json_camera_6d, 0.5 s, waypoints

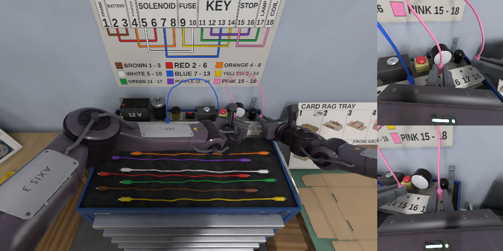R 289 -27 737, -24 -38 89, 96 -19 18, 11. L 182 -28 737, 33 -36 87, 93 26 -25, 11. Base. Head 0 46. Camera 584, 0 -70 -72
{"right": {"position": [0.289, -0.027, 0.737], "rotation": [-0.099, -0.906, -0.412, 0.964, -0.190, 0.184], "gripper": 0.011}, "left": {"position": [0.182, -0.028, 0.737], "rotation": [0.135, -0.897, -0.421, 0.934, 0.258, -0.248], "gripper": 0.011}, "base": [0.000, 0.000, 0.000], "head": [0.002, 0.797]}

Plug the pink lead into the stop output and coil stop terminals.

{"right": {"position": [0.290, -0.017, 0.749], "rotation": [-0.099, -0.906, -0.412, 0.964, -0.190, 0.184], "gripper": 0.000}, "left": {"position": [0.182, -0.017, 0.748], "rotation": [0.136, -0.897, -0.421, 0.934, 0.258, -0.248], "gripper": 0.000}, "base": [0.000, 0.000, 0.000], "head": [0.003, 0.797]}
